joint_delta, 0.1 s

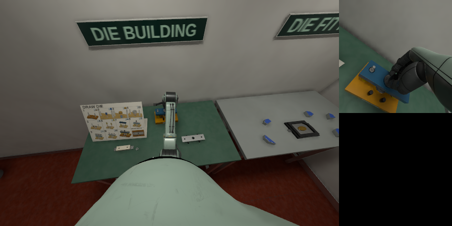R joints 7 24 96 5 -84 -8, 711 -40 138, 0 0 -100, 100 3 0, 9, tips 20 40 148, 31 69 151, 8 68 150, -14 52 67. Torso joints 723. Base. Head -6 52. Camera 105 -8 846, 61 -6 -79, -10 -99 0

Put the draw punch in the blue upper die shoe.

R500497501500503500491t502519494i497488496m499492496r500499500
